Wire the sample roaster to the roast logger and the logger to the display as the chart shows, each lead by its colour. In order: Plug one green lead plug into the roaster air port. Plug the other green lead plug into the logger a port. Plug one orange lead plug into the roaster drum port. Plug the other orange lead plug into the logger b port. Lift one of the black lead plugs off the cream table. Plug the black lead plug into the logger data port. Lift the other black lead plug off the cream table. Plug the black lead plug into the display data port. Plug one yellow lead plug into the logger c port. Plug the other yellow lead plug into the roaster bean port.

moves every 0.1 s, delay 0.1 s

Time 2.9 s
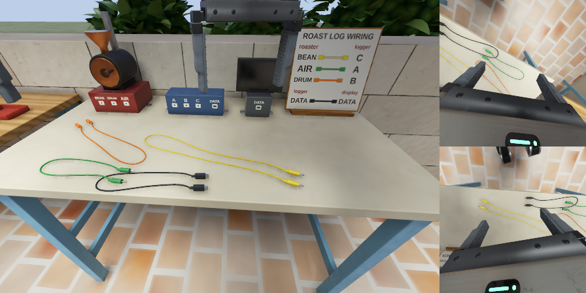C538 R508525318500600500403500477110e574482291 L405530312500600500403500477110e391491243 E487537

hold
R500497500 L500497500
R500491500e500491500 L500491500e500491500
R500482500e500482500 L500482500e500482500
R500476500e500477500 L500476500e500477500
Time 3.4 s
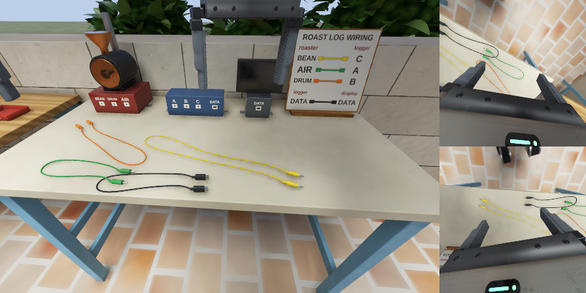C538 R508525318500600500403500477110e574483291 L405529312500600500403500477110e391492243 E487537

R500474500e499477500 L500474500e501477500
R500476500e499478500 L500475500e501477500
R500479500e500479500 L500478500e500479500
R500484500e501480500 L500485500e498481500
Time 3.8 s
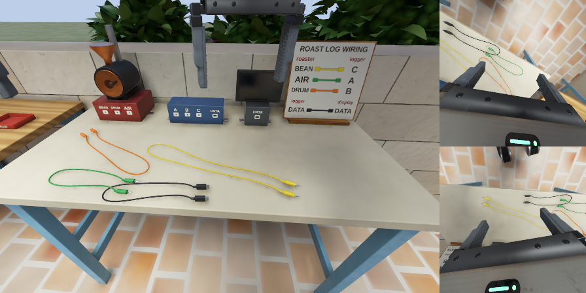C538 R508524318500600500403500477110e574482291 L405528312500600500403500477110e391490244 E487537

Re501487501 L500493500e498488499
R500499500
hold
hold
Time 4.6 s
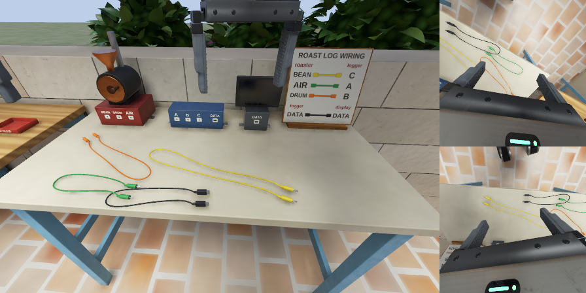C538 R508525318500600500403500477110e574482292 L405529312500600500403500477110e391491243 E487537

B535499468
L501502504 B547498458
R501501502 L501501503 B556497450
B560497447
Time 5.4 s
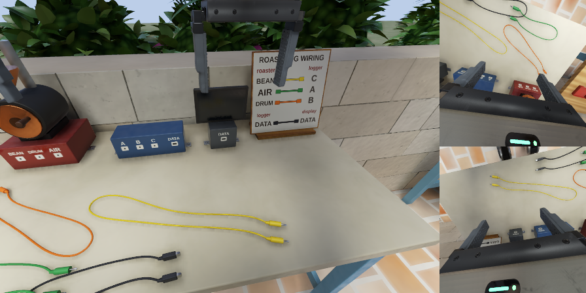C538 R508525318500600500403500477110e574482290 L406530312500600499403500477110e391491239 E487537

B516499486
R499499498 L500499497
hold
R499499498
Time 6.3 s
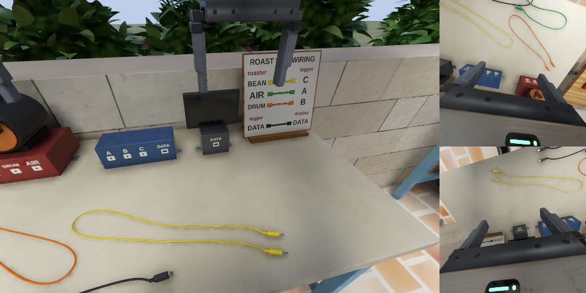C538 R508525318500600500403500477110e574482291 L406529312500600500403500477110e391491243 E487537

E533522
E558540
E571549
E562543
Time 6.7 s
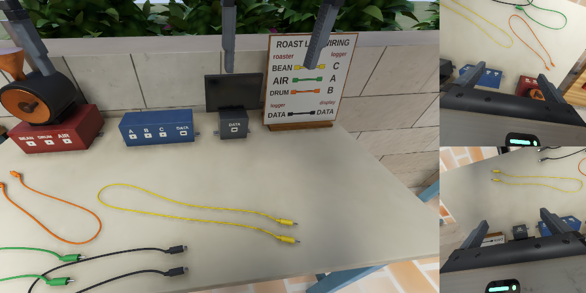C545 R525522316500600500400500496110e585479277 L423527329500600500400500496110e396488265 E498545

hold
hold
hold
hold
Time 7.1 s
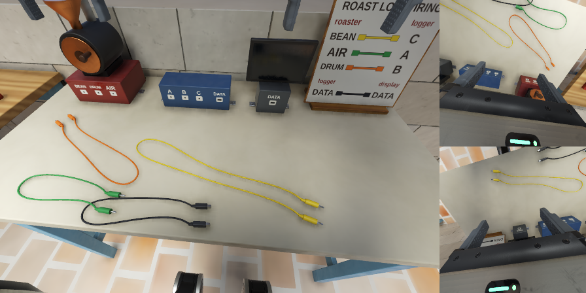C550 R536520313500600500400500509110e590478267 L437525340500600500400500509110e401486279 E505550

hold
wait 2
L499507496498496500496
L499514492495492500490
L498520488492488500500
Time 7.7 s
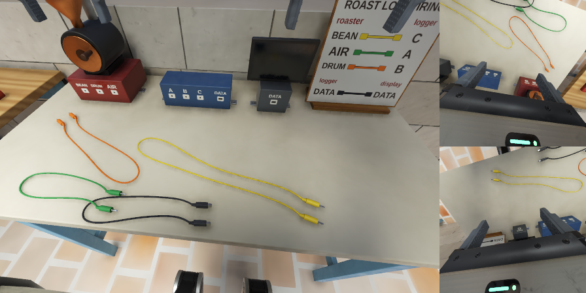C550 R537520313500600500400500510110e591478267 L437528338500600497400500504100e400487280 E505550

L498524486491486500493
L498527485490485499500
L498527484490484499493
L498526484491484498500
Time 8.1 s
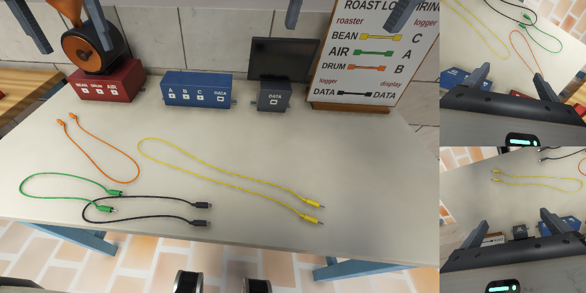C550 R537520313500600500400500510110e591478267 L436537333502599485401500485086e398490280 E505550

L498526484491485497494
L498527485491485497500
L498527485491485497493e485522499
L498527485491484496500e482526496
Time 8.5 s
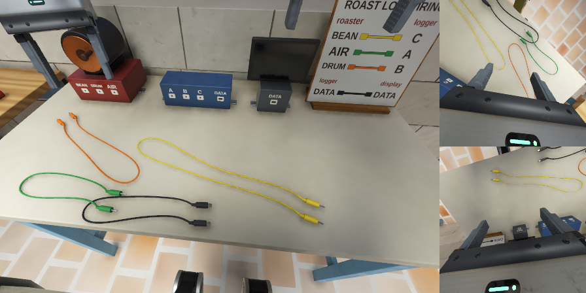C550 R537520313500600500400500510110e590477267 L436550325512595472409500460073e391498279 E505550

L497526484491484495493e482527494
L497526484492485495500
L498526485492485494494
L498527485492484494500e483526487
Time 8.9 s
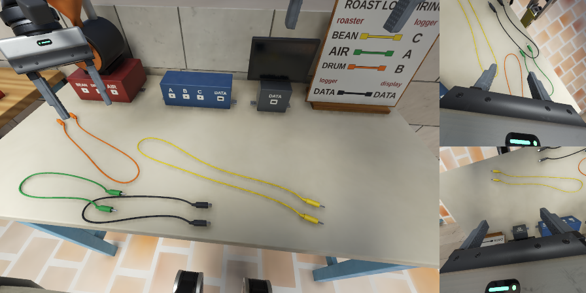C550 R537520313500600500400500510110e590477267 L435561318527590464420500439060e384508275 E505550

L498527484493484493493e482529483
L497527484493485493500e484526481
L498526485494485493493e486524480
L498526485494484493500
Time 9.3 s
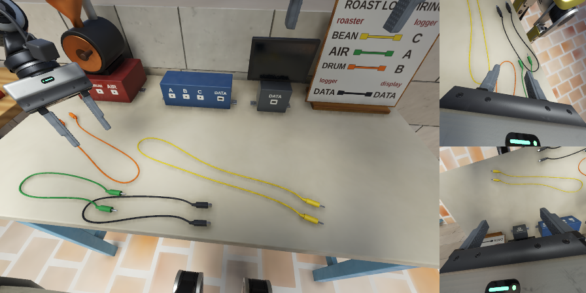C550 R537520313500600500400500510110e591477267 L434572312542583463434500425046e379517270 E505550

L498526484495484492494
L497527484495485491500
L498526485495485491493
L498526485496485492500
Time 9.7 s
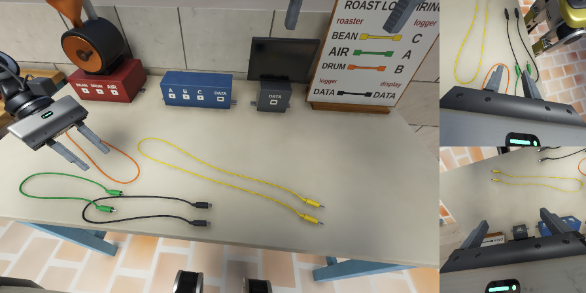C550 R537520313500600500400500510110e591478267 L433583306560574469454500411033e373526259 E505550

L498525485497485492497
L498521488498488493500
L498515491498491495500
L499508495499495497500
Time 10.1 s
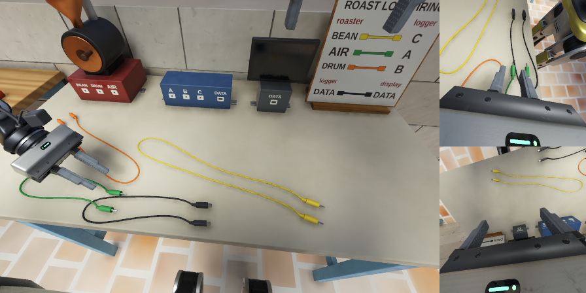C550 R537520313500600500400500510110e591478267 L432594300573565480473500404030e371532247 E505550

hold
hold
hold
L507506499500496501490
L514512497500493501488
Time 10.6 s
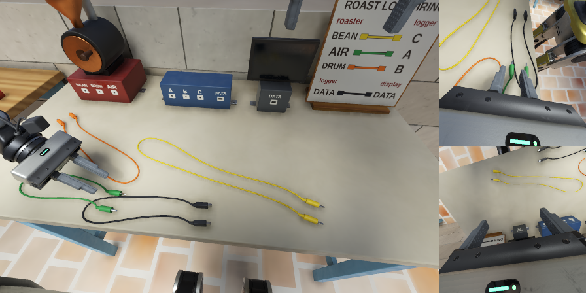C550 R537520313500600500400500510110e591478267 L432594299574564481475500403030e370533246 E505550

L512515496500493500500
L506514499
L503509506
L503504512
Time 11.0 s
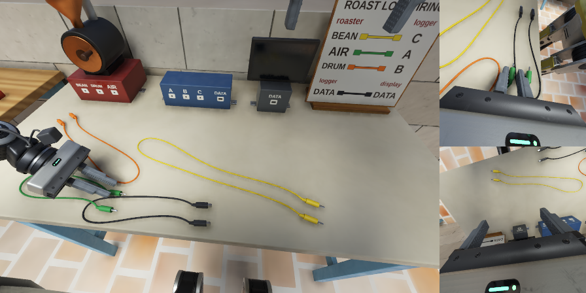C550 R537520313500600500400500510110e591478267 L436600298575564487483500401018e370533245 E505550

L502503509
L500504503500499500500
L500503500
hold
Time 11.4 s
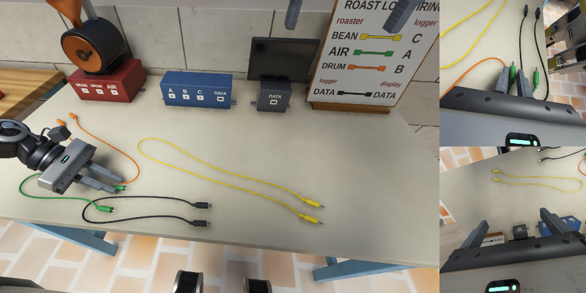C550 R537520313500600500400500510110e591478267 L437602301576564487484500401018e371532250 E505550

hold
L500501500500500500482
hold
hold
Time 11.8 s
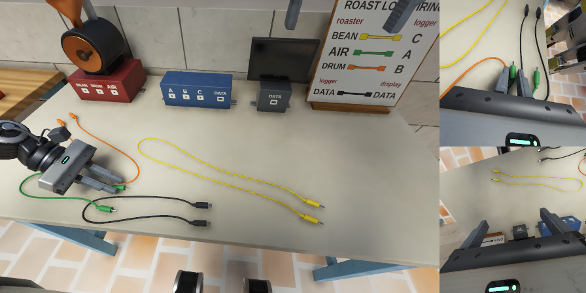C550 R537520313500600500400500510110e591478267 L437602301576564488484500401012e371532250 E505550

hold
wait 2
L499488502500497501500
L497476506500492501500
L494471514500487500500
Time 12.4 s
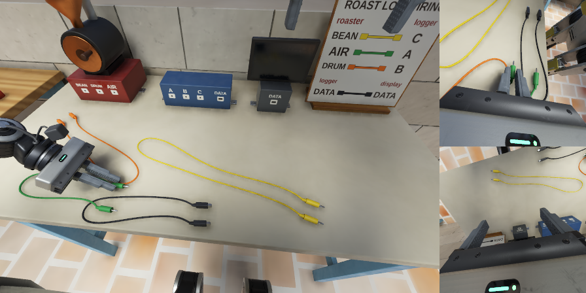C550 R537520313500600500400500510110e591478267 L437597303576565492489500401011e370533245 E505550

L491475520500484499500
L488483526500482499500
L486491530500482500500
L485496532500482500500
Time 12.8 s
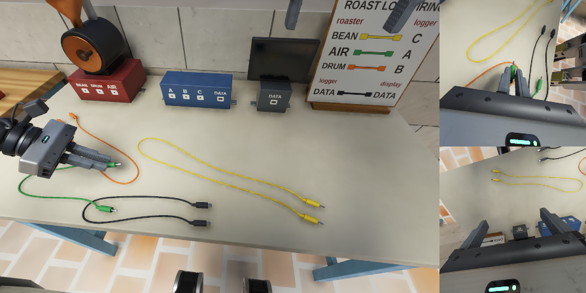C550 R537520313500600500400500510110e591478267 L432589313576565511515500401011e370534241 E505550

L485498532500482500500
L485498531501481500500
L485498531501481500500
L484498531500482500500
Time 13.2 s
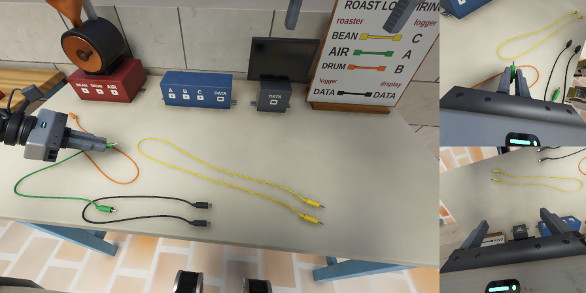C550 R537520313500600500400500510110e591478267 L425588327570564532541500409011e370533242 E505550

L485498532500482500500
L485498532501482500500
L485497531501482500500
L485497531500481500500
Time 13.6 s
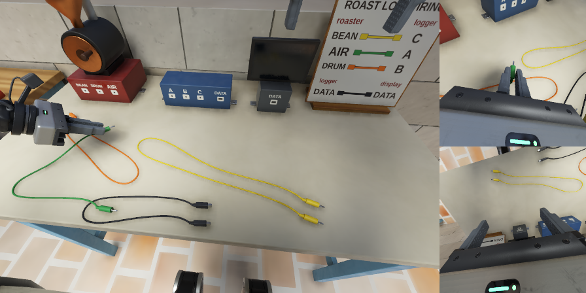C550 R537520313500600500400500510110e591478267 L419587340559564549564500423011e370532246 E505550

L485498531500481500500
L485498532500482501500
L485498532500482501500
L485498531500482500500
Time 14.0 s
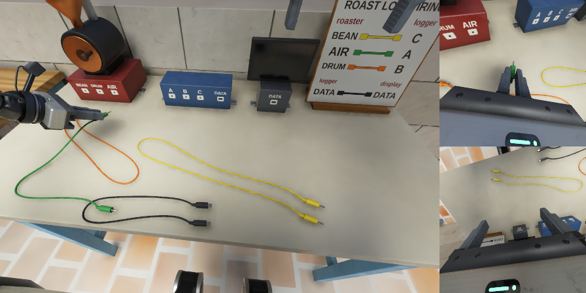C550 R537520313500600500400500510110e591478267 L412586354543565563582501443011e371531252 E505550

L485498531500481500500
L486500532500481500500
L488503532500481500500
L491507532500482500500e512491530
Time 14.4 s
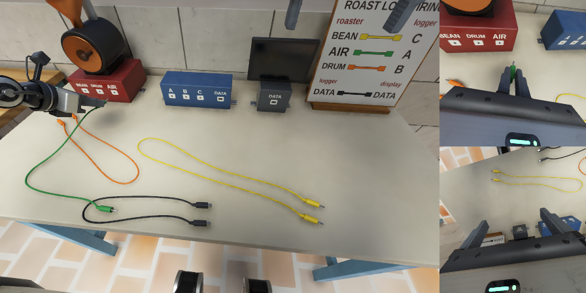C550 R537520313500600500400500510110e591478267 L407586366527565571593500464011e373529259 E505550

L494510532501483500500e513494532
L497511527501485500500
L500512520500489500500
L500507511500494500500
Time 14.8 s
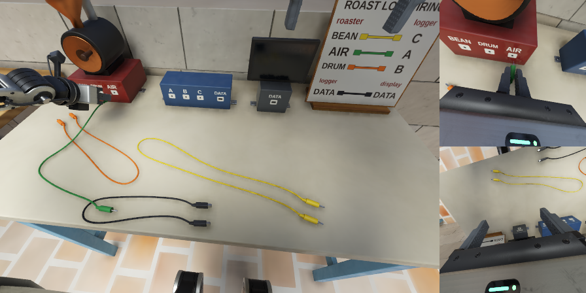C550 R537520313500600500400500510110e590477267 L405591378511564576599501486011e378528272 E505550

hold
hold
hold
hold
hold
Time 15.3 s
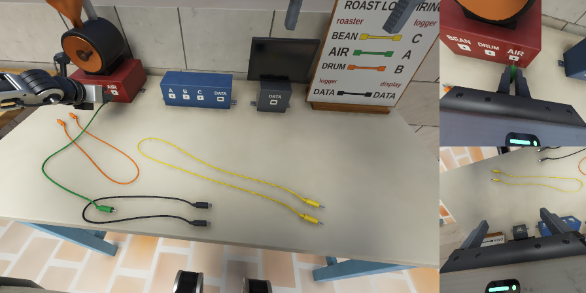C550 R537520313500600500400500510110e591478267 L405592380508564576599501489011e380529275 E505550

hold
L499500499
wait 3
L500500503500499499500
L501500506
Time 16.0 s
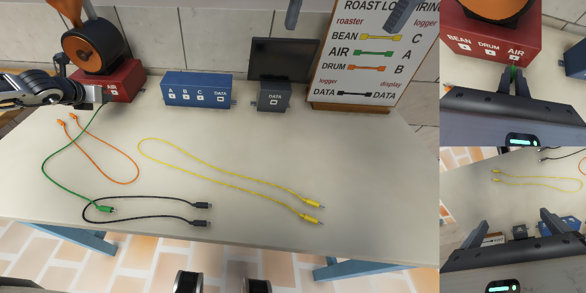C550 R537520313500600500400500510110e591478267 L405592380508564576599501489011e380529275 E505550

L501501508
L501501509
L501500509
L501499511
